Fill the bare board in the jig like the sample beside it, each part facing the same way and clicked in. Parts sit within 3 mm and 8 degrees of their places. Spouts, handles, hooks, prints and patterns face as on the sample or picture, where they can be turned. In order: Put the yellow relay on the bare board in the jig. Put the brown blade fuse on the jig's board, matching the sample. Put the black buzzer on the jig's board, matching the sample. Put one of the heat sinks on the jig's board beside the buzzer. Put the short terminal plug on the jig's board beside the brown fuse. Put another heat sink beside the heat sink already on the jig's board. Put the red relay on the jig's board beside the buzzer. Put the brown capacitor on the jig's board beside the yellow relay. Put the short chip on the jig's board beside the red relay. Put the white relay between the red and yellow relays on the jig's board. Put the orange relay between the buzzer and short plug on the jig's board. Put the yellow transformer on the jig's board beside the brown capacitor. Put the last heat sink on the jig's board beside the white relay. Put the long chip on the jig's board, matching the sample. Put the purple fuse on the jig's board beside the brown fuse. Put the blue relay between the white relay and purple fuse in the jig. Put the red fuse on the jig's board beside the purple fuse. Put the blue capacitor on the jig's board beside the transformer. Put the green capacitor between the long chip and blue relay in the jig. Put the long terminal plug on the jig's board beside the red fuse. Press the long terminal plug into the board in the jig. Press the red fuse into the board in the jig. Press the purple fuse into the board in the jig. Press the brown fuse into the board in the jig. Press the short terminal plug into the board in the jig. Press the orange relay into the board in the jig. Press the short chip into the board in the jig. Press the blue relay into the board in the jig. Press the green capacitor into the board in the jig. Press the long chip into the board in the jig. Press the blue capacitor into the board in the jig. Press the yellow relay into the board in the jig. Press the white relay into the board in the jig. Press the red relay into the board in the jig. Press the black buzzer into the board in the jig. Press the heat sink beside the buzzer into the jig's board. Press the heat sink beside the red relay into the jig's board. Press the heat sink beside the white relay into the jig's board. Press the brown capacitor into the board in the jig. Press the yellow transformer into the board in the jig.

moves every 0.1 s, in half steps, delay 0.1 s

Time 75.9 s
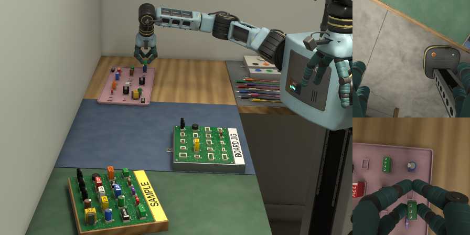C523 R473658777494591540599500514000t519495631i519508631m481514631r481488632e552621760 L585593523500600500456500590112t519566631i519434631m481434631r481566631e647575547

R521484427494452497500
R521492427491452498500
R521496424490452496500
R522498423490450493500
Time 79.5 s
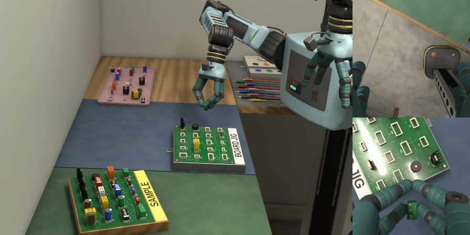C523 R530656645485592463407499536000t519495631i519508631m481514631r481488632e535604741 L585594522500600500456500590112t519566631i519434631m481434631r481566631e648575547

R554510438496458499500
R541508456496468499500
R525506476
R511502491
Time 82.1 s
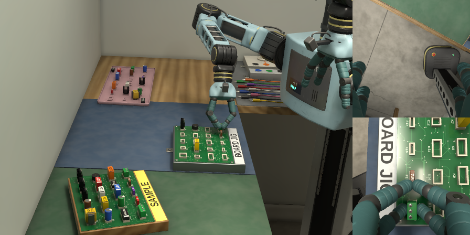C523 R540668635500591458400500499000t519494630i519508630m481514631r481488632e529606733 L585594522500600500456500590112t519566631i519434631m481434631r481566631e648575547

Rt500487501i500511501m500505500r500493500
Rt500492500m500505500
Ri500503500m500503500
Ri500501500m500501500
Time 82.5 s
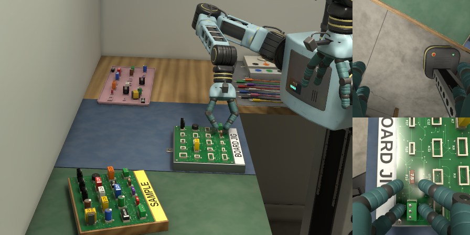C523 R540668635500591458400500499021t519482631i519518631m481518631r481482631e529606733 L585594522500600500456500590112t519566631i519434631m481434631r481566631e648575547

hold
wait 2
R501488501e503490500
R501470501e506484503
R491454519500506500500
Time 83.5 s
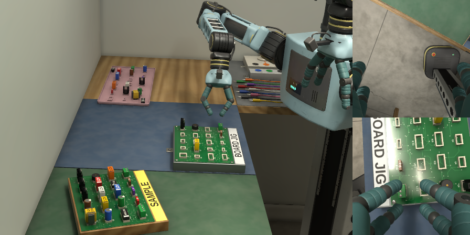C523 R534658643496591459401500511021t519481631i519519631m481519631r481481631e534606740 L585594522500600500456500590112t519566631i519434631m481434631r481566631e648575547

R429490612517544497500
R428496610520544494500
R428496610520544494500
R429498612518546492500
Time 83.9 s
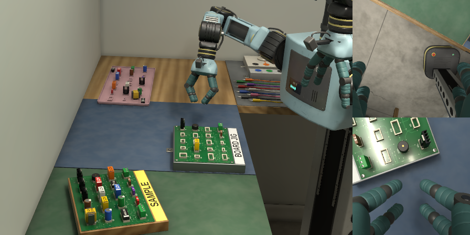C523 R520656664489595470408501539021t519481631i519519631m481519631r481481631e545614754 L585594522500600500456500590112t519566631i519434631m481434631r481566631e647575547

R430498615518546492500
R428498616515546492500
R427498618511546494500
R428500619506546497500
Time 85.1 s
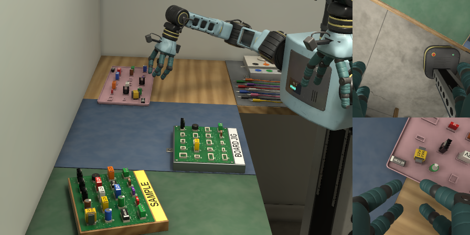C523 R483656724466593485464502593022t519481631i519519631m481519631r481481631e565630766 L585594523500600500456500590112t519566631i519434631m481434631r481566631e647575547

R441518611495544523500e526524505
R441528611498542520500e519514504
R442538607499542516500e511508502
R451540591500536511500
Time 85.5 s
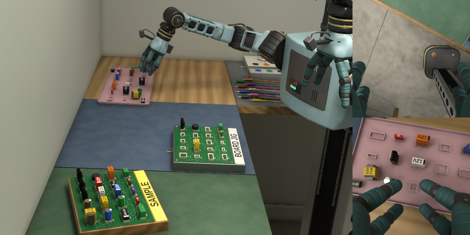C523 R474660741455589491485502599022t519481631i519519631m481519631r481481631e568633767 L585594523500600500456500590112t519566631i519434631m481434631r481566631e647575547

R466534566502526507500
R480522542503516506500
R491510522
hold
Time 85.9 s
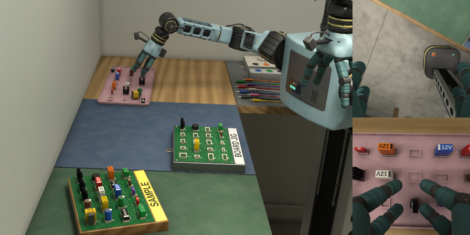C523 R467665752450587499500501600022t519481631i519519631m481519631r481481631e568633767 L585593523500600500456500590112t519566631i519434631m481434631r481566631e647575547

hold
hold
hold
R503508500500504500500
R503518500
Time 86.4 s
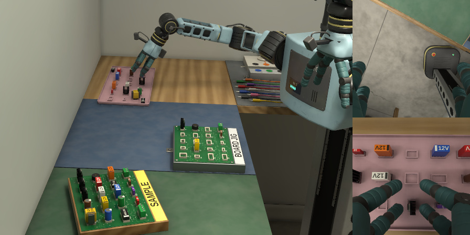C523 R467666752450586500501501600022t519481631i519519631m481519631r481481631e568633767 L585594523500600500456500590112t519566631i519434631m481434631r481566631e647575547

R503526500500504500500
R501526499
R501522499
R501514499
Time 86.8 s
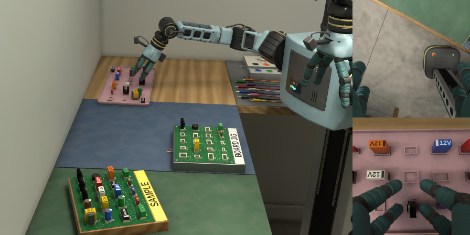C523 R467670752450587501503501600022t519481631i519519631m481519631r481481631e569633767 L585594523500600500456500590112t519566631i519434631m481434631r481566631e647575547

R503508500
hold
hold
hold
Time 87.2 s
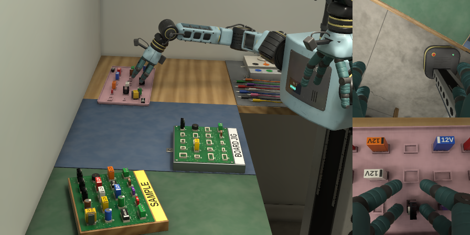C523 R467672752450587500503501600022t519481631i519519631m481519631r481481631e569633767 L585594523500600500456500590112t519566631i519434631m481434631r481566631e647575547

Rt500504500i500495500m500495500r500506500
hold
Rt500505500i500495500m500495500r500506500
Rt500505500i500495500m500495500r500506500
Rt500505500i500495500m500498500r500504500
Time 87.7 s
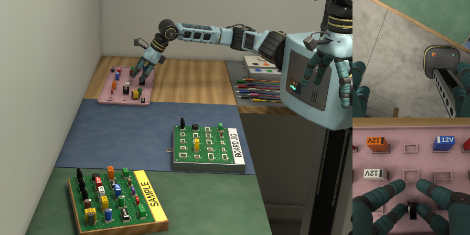C523 R467672752450587500503501600010t519487631i519513631m481514631r481487632e569633767 L585594523500600500456500590112t519566631i519434631m481434631r481566631e647575547

Rt500505500i500495500m500500499r500501499
Rt500505500i500495500m500500499
Rt500505500i500495500
Rt500503500i500497500r500502499
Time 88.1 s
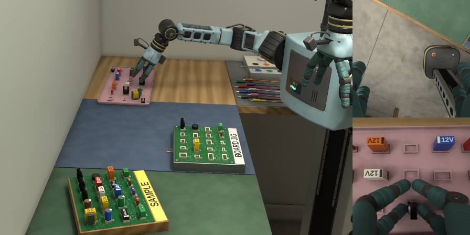C523 R467672752450587500503501600000t519493631i519508631m481515631r481487631e569633767 L585594523500600500456500590112t519566631i519434631m481434631r481566631e647575547

Rt500503498i500493496m500492497r500509497
Rt500509495i500484491m500482493r500519492
Rt500510494i500482490m500481492r500520491
R501494501t500503498i500493497m500491497r500509496
R503480500t500499500i500498499m500496499r500504499
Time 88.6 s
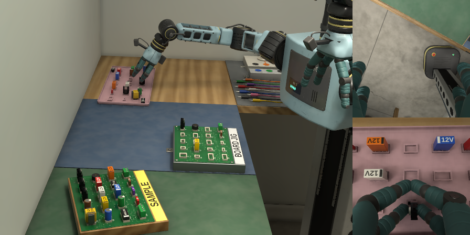C523 R467672752450587500503501600000t519494630i519505630m481514631r481489631e569633767 L585594523500600500456500590112t519566631i519434631m481434631r481566631e647575547

R503458497i500499499
R508432477500492500500r500505498e487498496
R515414454500484500500
R524418424500472500500
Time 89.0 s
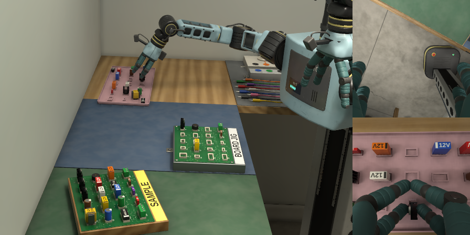C523 R467666751450587500502501600000t519492630i519506630m481514631r481488631e568633767 L585593523500600500456500590112t519566631i519434631m481434631r481566631e647575547

R531434401500464500500
R538460385500460500500i500497499m500495498
R540478377500456500500t500502499e486496495
R540490374500454500500
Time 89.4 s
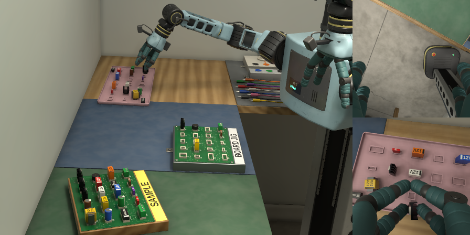C523 R473653733451586490480500598000t519492630i519506630m481514631r481488631e566631767 L585594523500600500456500590112t519566631i519434631m481434631r481566631e647575547

R540496374500454500500
R542500372499454499500
R543500374499454499500
R543500374499454499500
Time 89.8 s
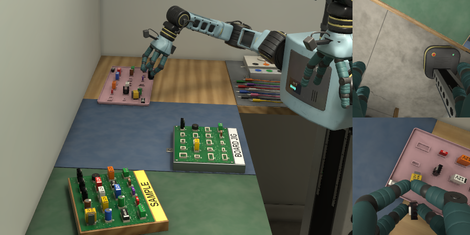C523 R479653711455587477455500589000t519493630i519506630m481514631r481488631e563629766 L585594523500600500456500590112t519566631i519434631m481434631r481566631e647575547

R543500374499454499500
R543500371499454499500
R545500372499454499500
R545500372499452499500
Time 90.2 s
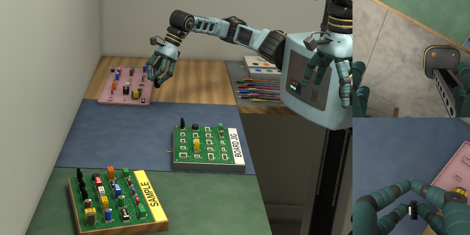C523 R486653692462587468435500576000t519493630i519506630m481514631r481488631e557624763 L585594523500600500456500590112t519566631i519434631m481434631r481566631e647575547

R545500372497452500500
R543500374497454500500e443450456
R543500374497454500500e440444444
R543500374500454500500
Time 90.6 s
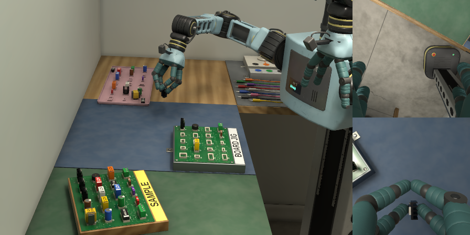C523 R493653670473587459417500555000t519493630i519506630m481514631r481488631e548617757 L585594523500600500456500590112t519566631i519434631m481434631r481566631e648575547

R543500374500454500500
R546504374497452500500
R545506375497454500500
R545508378497454500500e448468406
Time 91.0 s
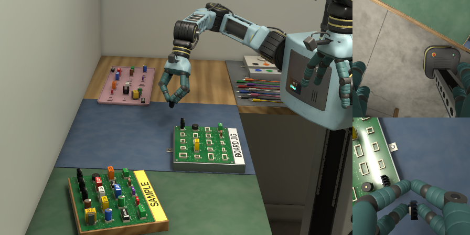C523 R502653645486587453404500527000t519493630i519506630m481514631r481488631e534606741 L585594522500600500456500590112t519566631i519434631m481434631r481566631e648575547

R541508385497458500500e455472407
R532506410497466500500
R523504437497476500500
R514502467
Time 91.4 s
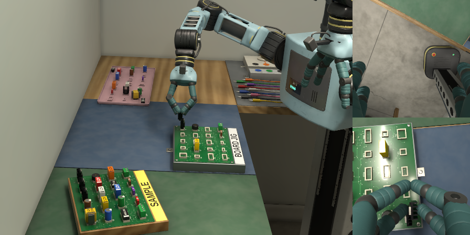C523 R507654628497587451400500506000t519493630i519506630m481514631r481488631e529602729 L585594522500600500456500590112t519566631i519434631m481434631r481566631e648575547

hold
hold
hold
hold
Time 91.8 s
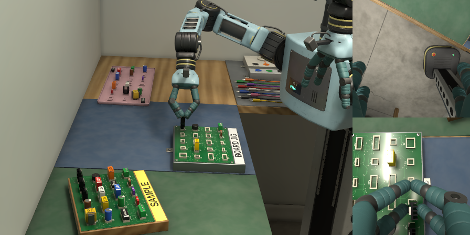C523 R509655624500587450400500501000t519493630i519506630m481514631r481488631e527602726 L585594522500600500456500590112t519566631i519434631m481434631r481566631e648575547

hold
hold
R500500503
hold
R502500504
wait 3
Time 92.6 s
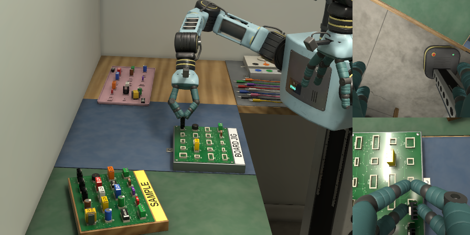C523 R509655624500586450400500501000t519493630i519506630m481514631r481488631e528602726 L585594522500600500456500590112t519566631i519434631m481434631r481566631e648575547

R504514501
R506528500500502503500
R506542500
R504546501500500503500
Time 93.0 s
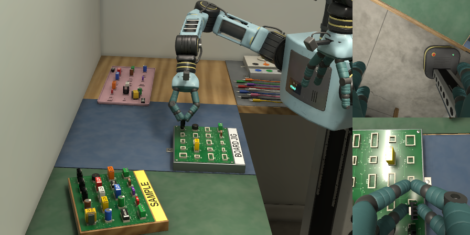C523 R510659624498587450400499501000t519493630i519506630m481514631r481488631e527603726 L585594522500600500456500590112t519566631i519434631m481434631r481566631e648575547

R503538503
R503526503
R501514501
R501508501
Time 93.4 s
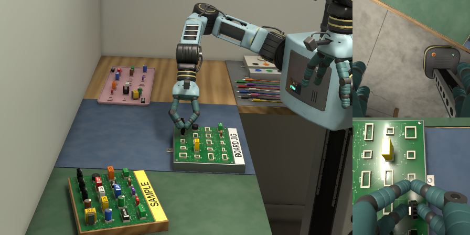C523 R510664624498587450400498501000t519493630i519506630m481514631r481488631e526605725 L585594522500600500456500590112t519566631i519434631m481434631r481566631e648575547

hold
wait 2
Rt500497501i500503500m500499499r500500499
Rt500488501i500512501m500506500r500492500
Rt500483501i500519501m500511500r500486500
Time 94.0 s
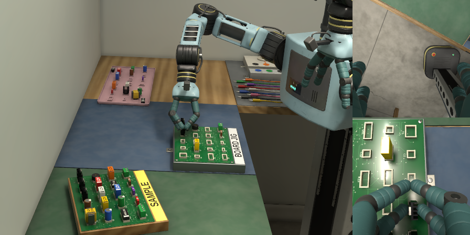C523 R510665624498587450400498501000t519491631i519508630m481515631r481488631e526605725 L585594522500600500456500590112t519566631i519434631m481434631r481566631e648575547

Rt500485500m500511500
Rm500507500
hold
hold
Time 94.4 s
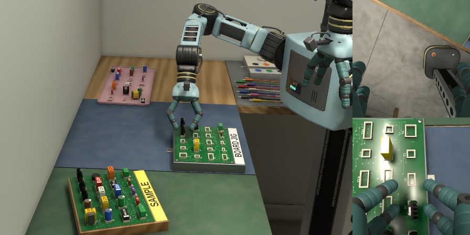C523 R510665624498587450400498501035t519474631i519525631m481526631r481475631e526606725 L585594522500600500456500590112t519566631i519434631m481434631r481566631e648575547

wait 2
R500496503
R502480504
R496464513500504500500
R482458546500514500500
